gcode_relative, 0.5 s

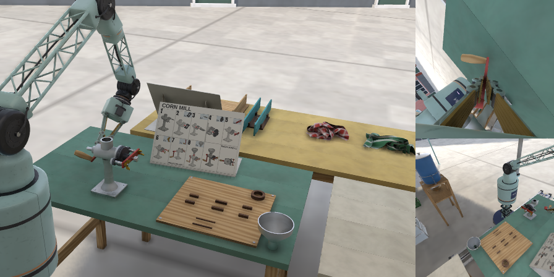R 606 24 91, -71 7 -70, 44 -73 -52, 8. Base. Camera -891 -975 1010, 86 28 -43, 33 -94 5

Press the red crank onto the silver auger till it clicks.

G91 G1 X-72.7 Y8.9 Z14.9 A-25.7 B11.1 C-16.2 S0.4
